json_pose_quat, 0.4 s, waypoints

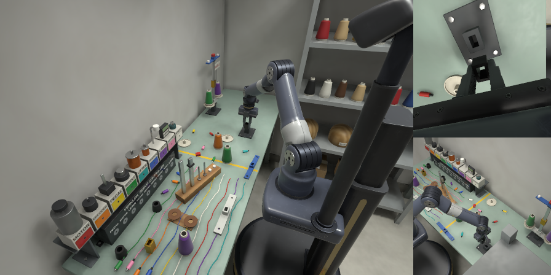R 387 -419 86, 1 0 -100, -100 4 -1, 23. Base. Camera 125 785 830, 34 -75 -57, -92 -40 -2
{"arm": {"position": [0.387, -0.419, 0.086], "rotation": [0.003, -0.692, 0.722, -0.001], "gripper": 0.023}, "base": [0.000, 0.000, 0.000]}

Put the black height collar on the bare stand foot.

{"arm": {"position": [0.389, -0.430, 0.077], "rotation": [0.000, -0.708, 0.707, -0.003], "gripper": 0.000}, "base": [0.000, -0.001, 0.000]}
